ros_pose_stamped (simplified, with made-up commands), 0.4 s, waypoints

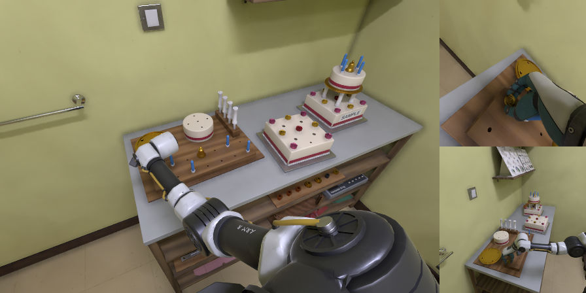R 647 -232 53, 1 1 -100, 100 -2 1, 22, tips 15 26 125, 24 63 125, 6 62 126, -10 40 66, -22 39 60. Base. Head -41 44. Camera 55 -57 717, 54 -47 -70, -66 -76 0
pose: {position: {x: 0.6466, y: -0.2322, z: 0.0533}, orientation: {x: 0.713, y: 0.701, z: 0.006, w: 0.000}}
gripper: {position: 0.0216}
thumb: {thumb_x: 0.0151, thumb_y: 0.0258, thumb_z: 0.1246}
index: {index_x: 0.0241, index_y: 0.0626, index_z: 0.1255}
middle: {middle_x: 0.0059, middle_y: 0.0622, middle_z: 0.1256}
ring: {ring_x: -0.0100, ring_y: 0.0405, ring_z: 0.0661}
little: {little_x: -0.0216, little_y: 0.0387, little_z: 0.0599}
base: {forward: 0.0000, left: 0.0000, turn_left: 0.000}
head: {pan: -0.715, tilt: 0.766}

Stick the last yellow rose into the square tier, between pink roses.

pose: {position: {x: 0.6460, y: -0.2319, z: 0.0550}, orientation: {x: 0.713, y: 0.701, z: 0.006, w: 0.000}}
gripper: {position: 0.0043}
thumb: {thumb_x: 0.0161, thumb_y: 0.0431, thumb_z: 0.1203}
index: {index_x: 0.0228, index_y: 0.0560, index_z: 0.1233}
middle: {middle_x: 0.0059, middle_y: 0.0570, middle_z: 0.1232}
ring: {ring_x: -0.0100, ring_y: 0.0405, ring_z: 0.0615}
little: {little_x: -0.0201, little_y: 0.0393, little_z: 0.0553}
base: {forward: 0.0000, left: 0.0002, turn_left: 0.000}
head: {pan: -0.714, tilt: 0.766}
